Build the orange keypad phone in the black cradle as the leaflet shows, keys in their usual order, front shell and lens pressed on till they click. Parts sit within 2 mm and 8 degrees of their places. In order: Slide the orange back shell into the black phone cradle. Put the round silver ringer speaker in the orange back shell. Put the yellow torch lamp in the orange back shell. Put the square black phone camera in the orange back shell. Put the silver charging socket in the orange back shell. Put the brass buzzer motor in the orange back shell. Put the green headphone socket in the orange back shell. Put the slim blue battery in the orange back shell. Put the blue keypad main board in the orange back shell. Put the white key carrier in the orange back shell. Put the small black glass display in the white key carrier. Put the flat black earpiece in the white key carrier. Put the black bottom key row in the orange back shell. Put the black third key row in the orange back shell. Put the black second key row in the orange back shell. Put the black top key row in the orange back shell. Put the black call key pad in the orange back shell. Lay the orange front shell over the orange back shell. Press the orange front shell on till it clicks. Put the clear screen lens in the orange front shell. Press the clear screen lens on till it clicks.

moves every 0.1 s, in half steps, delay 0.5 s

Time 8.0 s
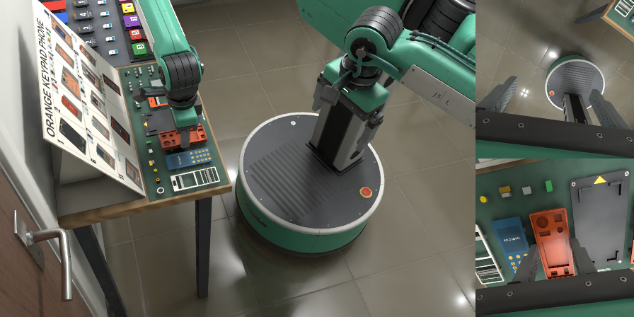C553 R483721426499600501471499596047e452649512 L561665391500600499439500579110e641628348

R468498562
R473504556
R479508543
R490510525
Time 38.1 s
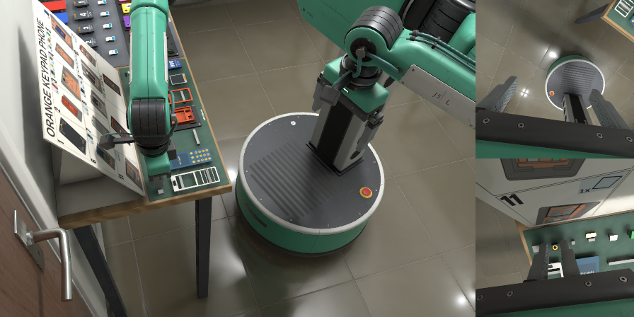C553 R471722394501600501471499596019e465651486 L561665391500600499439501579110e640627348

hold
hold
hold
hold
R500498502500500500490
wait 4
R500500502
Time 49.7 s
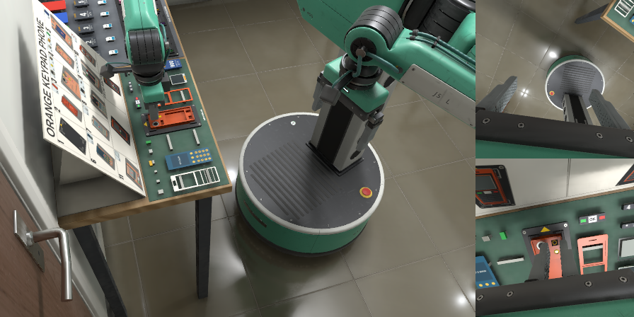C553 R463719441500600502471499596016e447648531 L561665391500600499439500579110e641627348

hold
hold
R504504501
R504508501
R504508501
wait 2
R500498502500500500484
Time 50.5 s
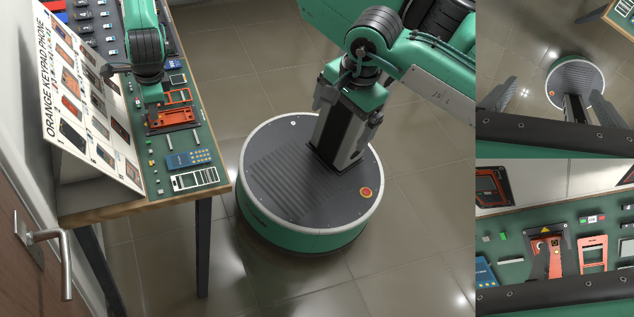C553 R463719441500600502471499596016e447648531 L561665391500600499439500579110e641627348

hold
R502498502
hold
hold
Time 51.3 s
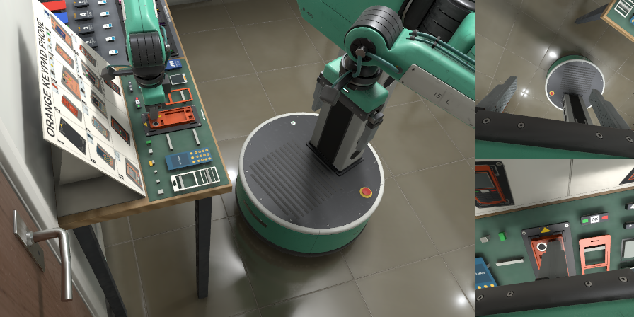C553 R464720441500600502471498596000e447648531 L560665391500600499439500579110e641627348

R504504503
R504502503
R504502503
hold
R504500503
hold
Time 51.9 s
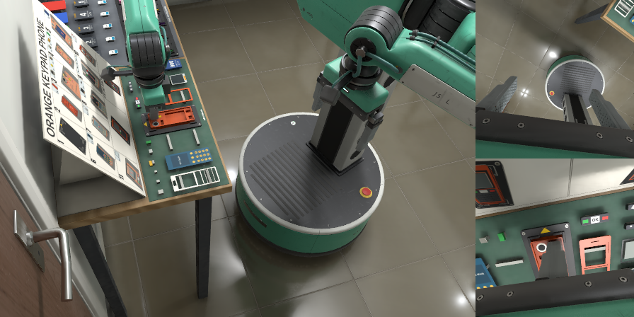C553 R464721441500600502471498596000e447649531 L561665391500600499439500579110e641627348

hold
R502496502
R502492502
R498486502
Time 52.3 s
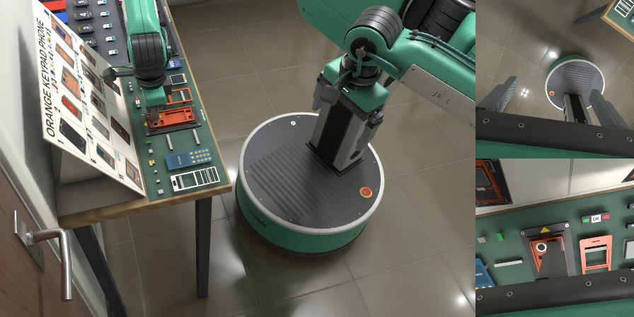C553 R464721441500600502471498596000e447649531 L561665391500600499439500579110e641627348

R494482501500500500516
R496486499
hold
hold
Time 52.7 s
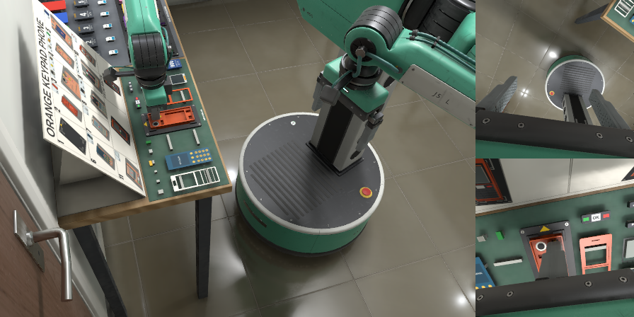C553 R464721441500600502471498596000e447649531 L560665391500600499439500579110e641627348

hold
hold
hold
hold
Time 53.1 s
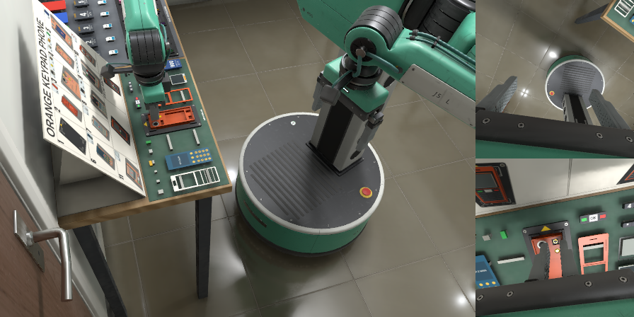C553 R464719441500600502471498596016e447648531 L561665391500600499439500579110e641627348

R501492494
R501488484500500500503
R502490462
R502496438
R503500417e520500416
R505502410
R505510422
R503518444
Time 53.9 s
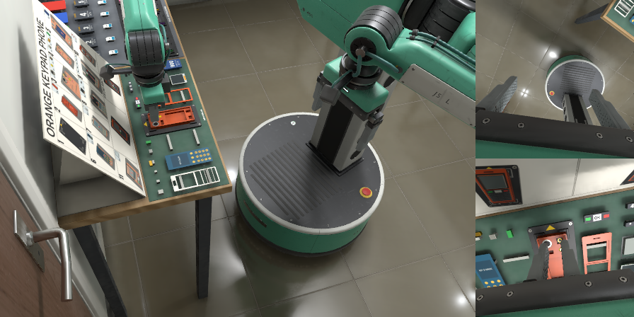C553 R464717438501600502471498596019e447647529 L561665391500600499439501579110e641627348

R499520471
R499516494
R500510502
R502502502500500502500
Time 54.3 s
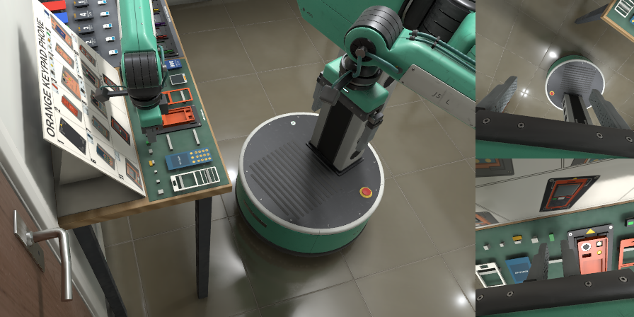C553 R465718420501600502471498596019e451647513 L561665391500600499439501579110e641627348

R502498502
hold
hold
hold
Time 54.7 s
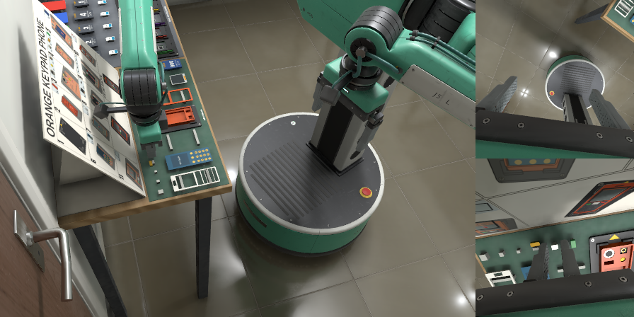C553 R465722415501600502471498596019e454650505 L561665391500600499439500579110e641627348

hold
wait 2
R500498502500500500490
hold
R500500502
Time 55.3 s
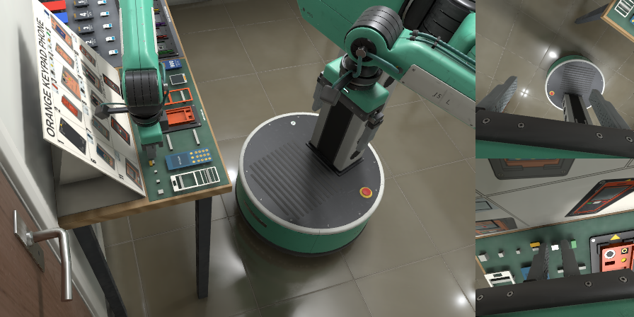C553 R465722414500600502471498596019e455650505 L561665391500600499439500579110e641627348

R500502502500500500497
hold
hold
hold
R501490504
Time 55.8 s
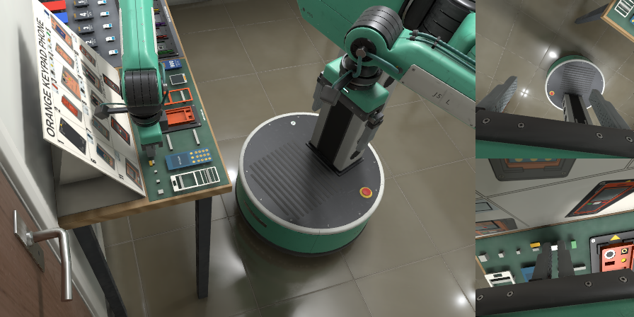C553 R465722414500600502471498596009e455650505 L561665391500600499439500579110e641627348

R505478509
R520472526
R537478547498500500500
R550486567
R558492578
R562496581
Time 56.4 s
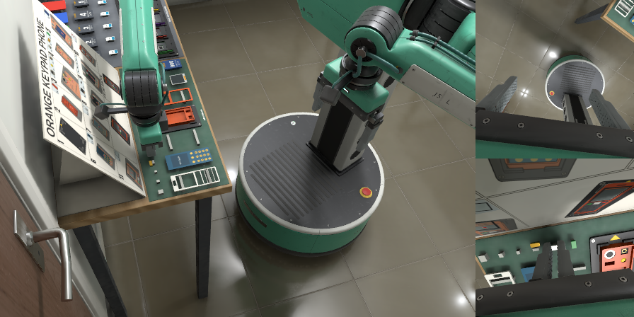C553 R465722414500600503471497596009e455650505 L561665391500600499439500579110e641627348

R560500579
R552502569500500500500
R540506553
R525510532
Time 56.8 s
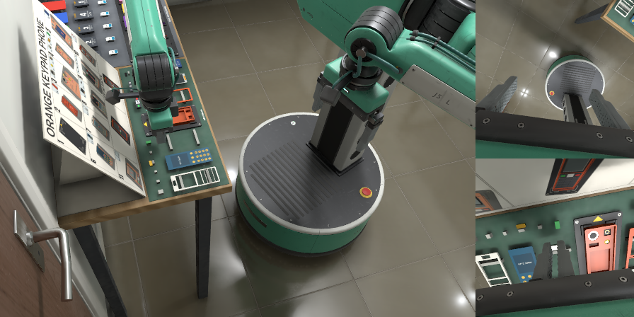C553 R471717423500600502471498596009e451647513 L561665391500600499439500579110e641627348

R510514514
hold
hold
hold
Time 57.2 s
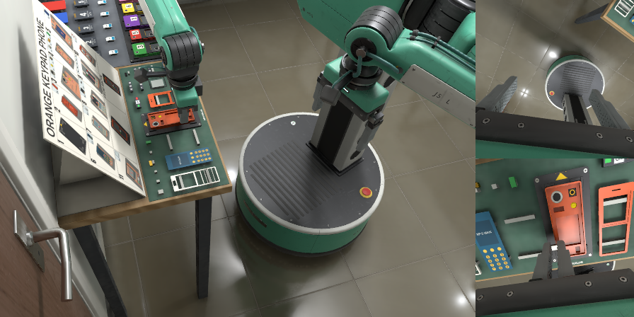C553 R482717438499600501471498596009e448647524 L561665391500600499439500579110e641627348

hold
hold
hold
hold
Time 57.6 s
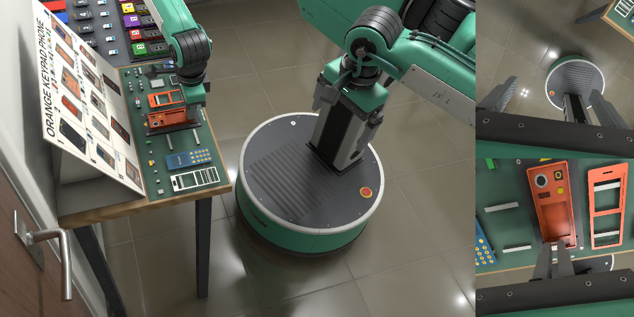C553 R486720443499600501471498596009e448649526 L560665391500600499439500579110e641627348

hold
R502500502
hold
hold
hold
hold
R499498504
R500500502
R500500500
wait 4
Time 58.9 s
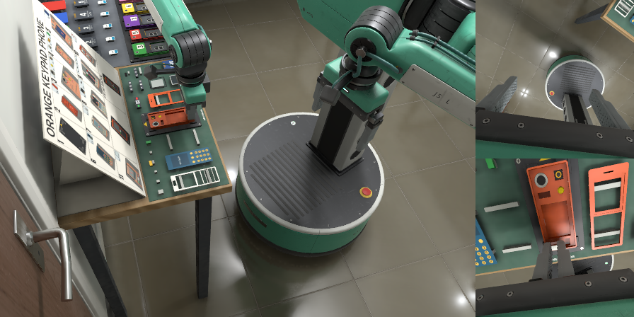C553 R486720443499600502471498596009e448649526 L561665391500600499439500579110e641627348

hold
hold
hold
hold
R500500502
hold
R502498502
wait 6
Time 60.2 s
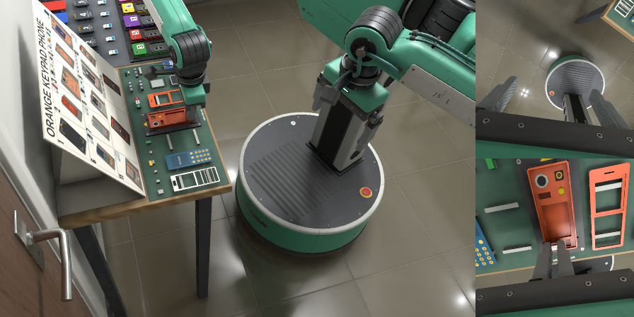C553 R486720443499600502471498596009e448649526 L561665391500600499439500579110e641627348

hold
R501498504
R501500504
hold
R500498502
hold
hold
R500498502
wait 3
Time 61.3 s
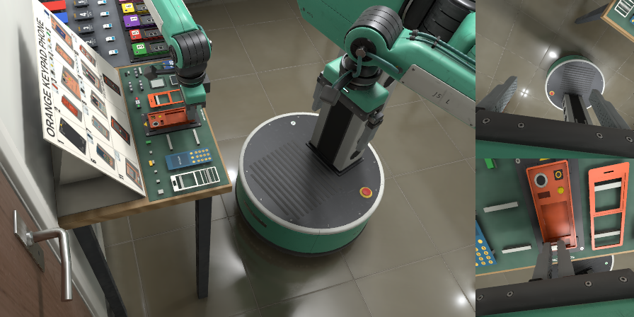C553 R486720443499600502471498596009e448649526 L561665391500600499439500579110e641627348

hold
hold
R499498504
hold
R502500500
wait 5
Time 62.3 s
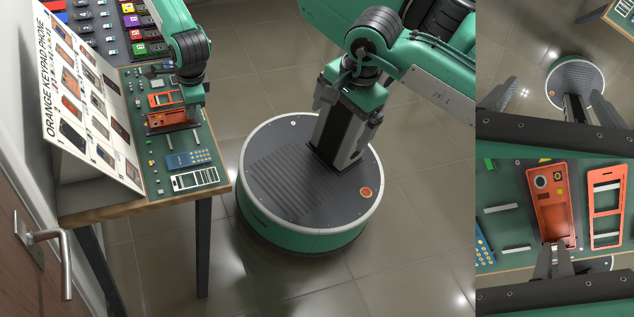C553 R486720443499600501471498596009e448649526 L561665391500600499439500579110e641627348

hold
hold
R500498502500500500506
hold
hold
R502498502
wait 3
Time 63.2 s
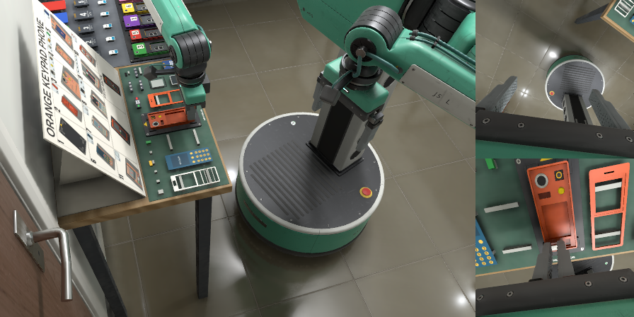C553 R486720443499600502471498596015e448649526 L561665391500600499439500579110e641627348

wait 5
R500490500
R497482495500500500509e499484496
R484482475
R473490455
R464496437
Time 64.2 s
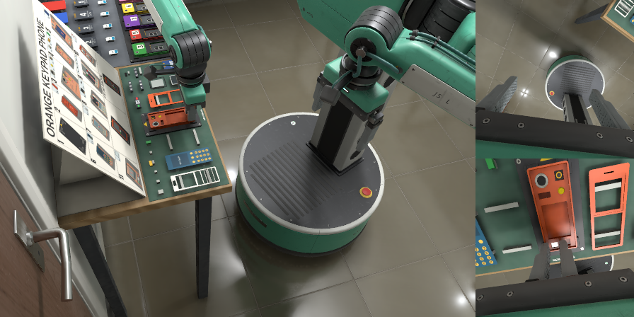C553 R486720443499600502471498596015e448649526 L561665391500600499439500579110e641627348

R457498428
R456498424
R456498424
R455498426498500502500
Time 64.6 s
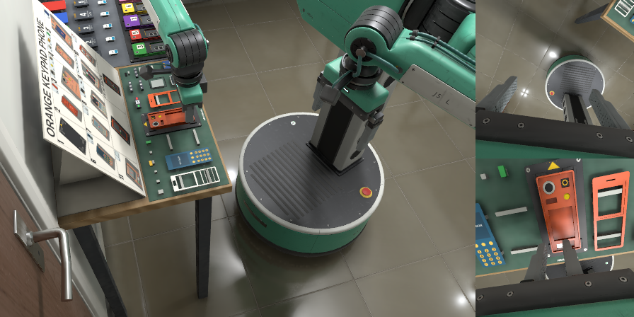C553 R485718441499600502471498596024e448647524 L561665391500600499439501579110e640628348

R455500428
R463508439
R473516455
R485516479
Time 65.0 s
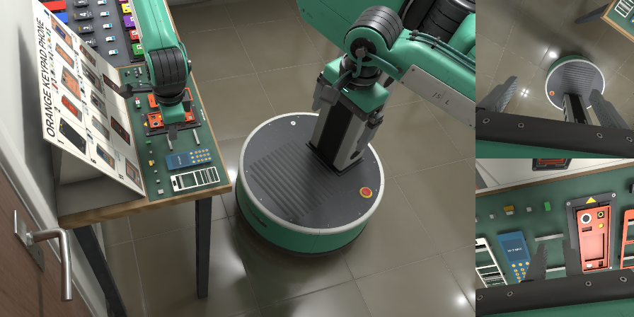C553 R475717423500600502471498596024e451647513 L561665391500600499439501579110e640628348

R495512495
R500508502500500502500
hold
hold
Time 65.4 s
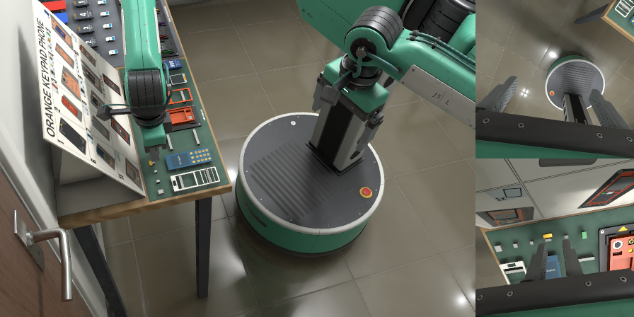C553 R467719409500600502471498596024e456649501 L561665391500600499439500579110e640628348

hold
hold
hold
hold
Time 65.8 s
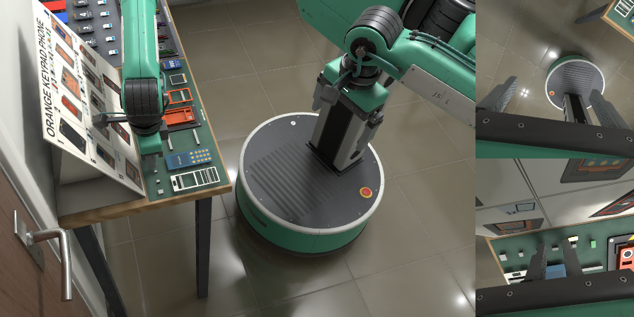C553 R466721407499600502471498596024e458651498 L561665391500600499439501579110e640628348

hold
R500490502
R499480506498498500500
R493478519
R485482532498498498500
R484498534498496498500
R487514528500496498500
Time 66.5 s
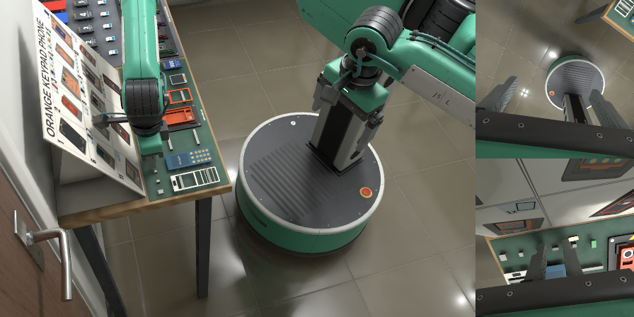C553 R466721407499600502471498596024e458651498 L561665391500600499439500579110e640628348

R493518517500496498500
R497512508
hold
R502502502
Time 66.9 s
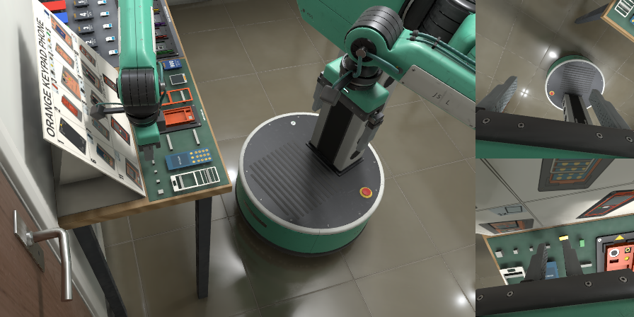C553 R463718411500600501469499595024e456649502 L561665391500600499439500579110e640628348

hold
hold
hold
hold
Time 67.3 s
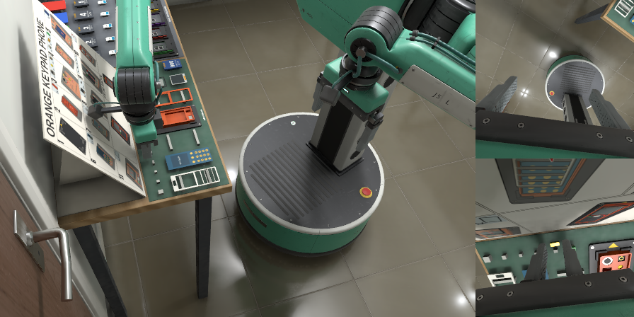C553 R462721414501600501467500594024e454650506 L561665391500600499439500579110e641628348

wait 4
R500504502
R500510502
R499512504
R501508504
hold
hold
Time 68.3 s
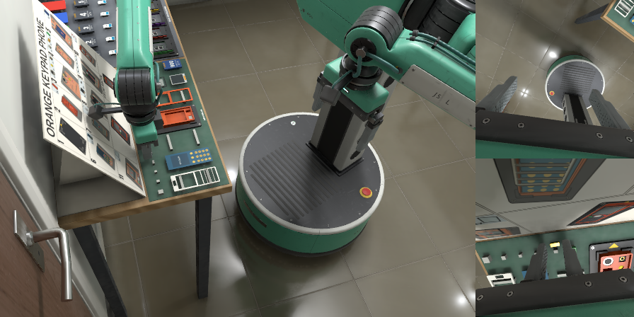C553 R462722414501600501467500594024e454651505 L561665391500600499439500579110e641628348

R500498502
hold
hold
hold
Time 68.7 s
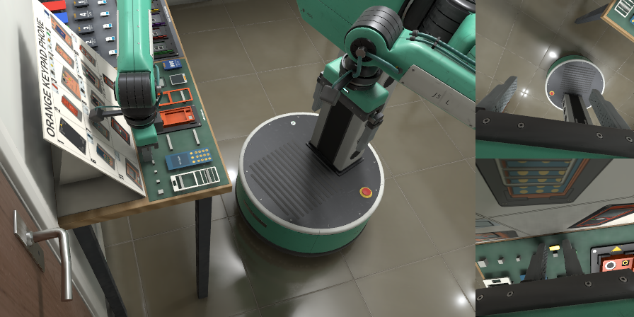C553 R462724414501600501467500594024e454652505 L561665391500600499439500579110e641628348

hold
hold
hold
R502496502
R502496502500500500489
R502498502
hold
R499502504
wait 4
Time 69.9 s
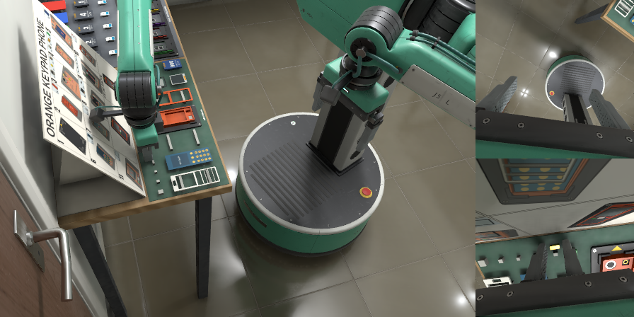C553 R462724414501600501467500594024e455652505 L561665391500600499439500579110e641628348

R502500502
hold
hold
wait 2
R500494502
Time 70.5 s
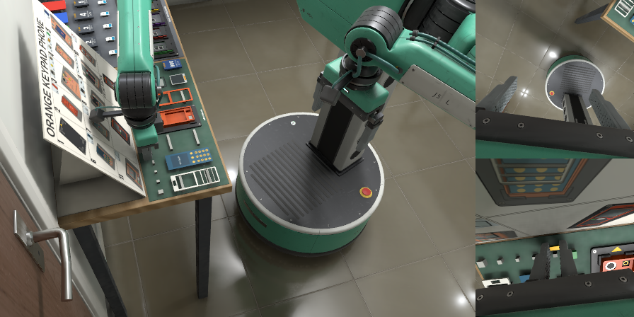C553 R462724414501600501467499594014e454652505 L561665391500600499439500579110e641628348

R500488502
R500482502
R502478502
R501474504
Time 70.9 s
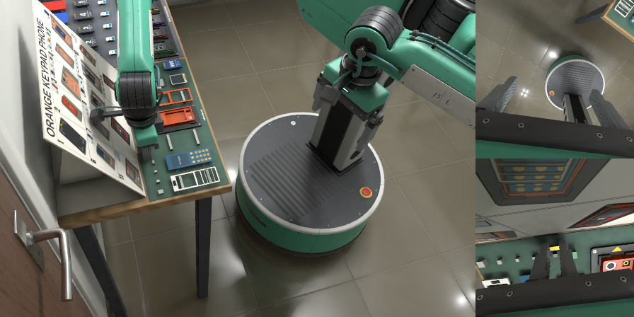C553 R462724414501600501467499594014e454652505 L561665391500600499439500579110e641628348

R502474511500502500500
R509480532498504500500
R517486555
R524492579498502500500
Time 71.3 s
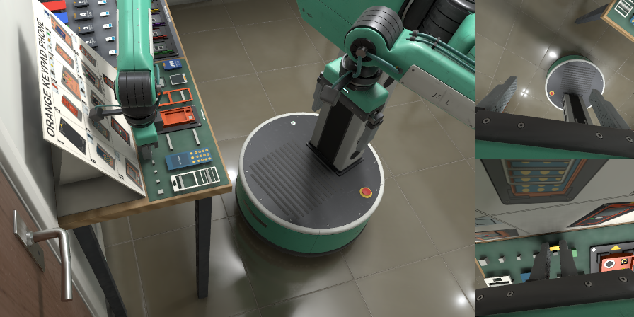C553 R462723414501600501467499594014e454651505 L561665391500600499439500579110e641628348

R528496590498504500500
R526502579498504500500
R518508562498504498500e490498551
R510512536
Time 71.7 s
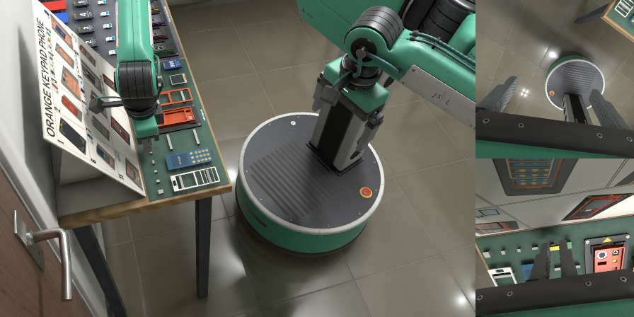C553 R463718415501600501468500595014e453649509 L561665391500600499439500579110e641628348

R504512515500502500500
R503508505
hold
hold
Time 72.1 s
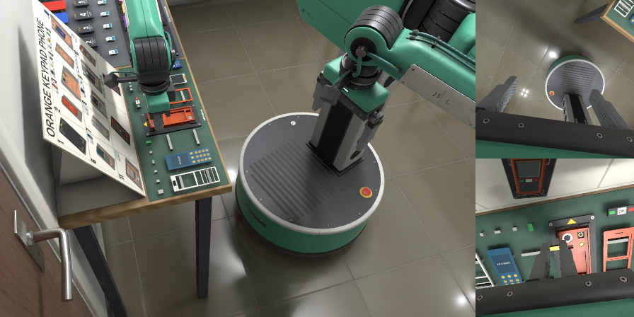C553 R468717433500600498471502596014e448648524 L561664391500600499439500579110e641628348

hold
hold
hold
hold
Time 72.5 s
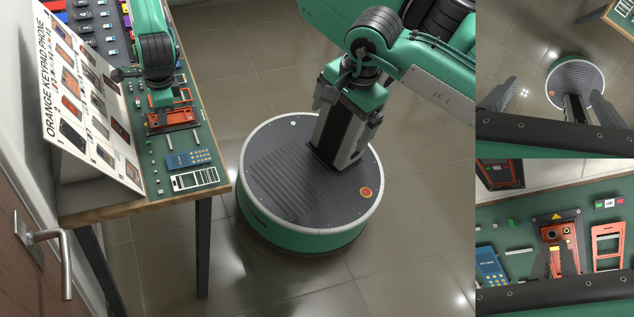C553 R469720438501600498472502596014e448648528 L560665391500600499439500579110e641628348

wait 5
R500500502
R499500504
hold
R502500500
hold
hold
R500498502
hold
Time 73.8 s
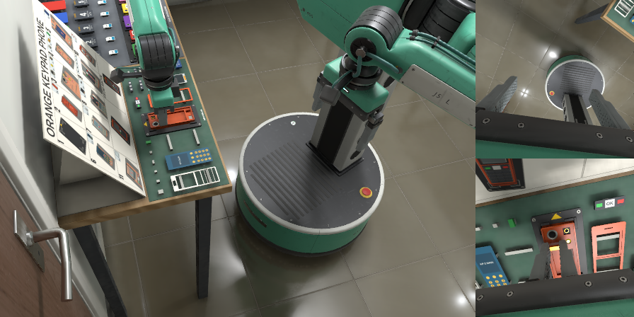C553 R469720438501600498472502596014e448648528 L561665391500600499439500579110e641628348

hold
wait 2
R502498502500500500505
hold
hold
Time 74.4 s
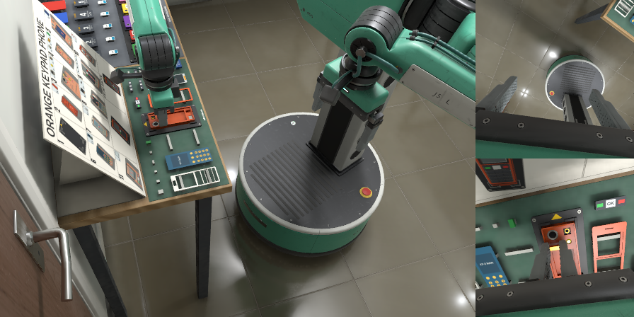C553 R469720437501600498472502596014e448648528 L561665391500600499439500579110e641628348

hold
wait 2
R500490502
R498482498
R491482480
